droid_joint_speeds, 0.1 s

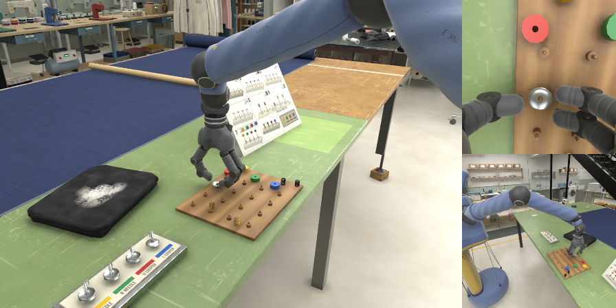R joints -50 126 10 68 -53 36 -69, 729 -865 879, 0 0 -100, -98 19 0, 34, tips 0 -29 159, 15 27 160, -15 27 160. Torso joints 617. Base. Camera 358 16 1422, 31 -85 -43, -94 -35 0

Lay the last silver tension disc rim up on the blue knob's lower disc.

[-0.04, -0.01, 0.02, 0.02, 0.03, -0.03, 0.03, 0.78, 0.000, 0.000, 0.000, 0.000, 0.000, 0.000, 0.000, 0.000, 0.000, 0.000, 0.000, 0.000, 0.00]
